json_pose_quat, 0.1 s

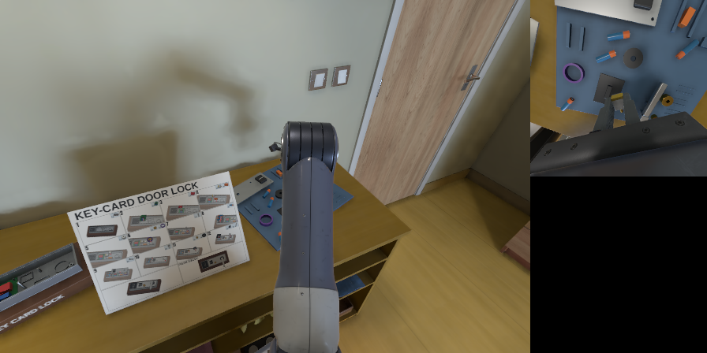R 535 -356 117, 0 0 -100, 59 -80 0, 19. Base. Camera 13 105 734, 64 -43 -64, -55 -83 0
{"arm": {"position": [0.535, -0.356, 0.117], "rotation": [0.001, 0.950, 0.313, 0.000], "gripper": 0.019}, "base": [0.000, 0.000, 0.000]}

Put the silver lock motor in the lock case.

{"arm": {"position": [0.522, -0.312, 0.142], "rotation": [-0.003, 0.937, 0.350, -0.003], "gripper": 0.000}}
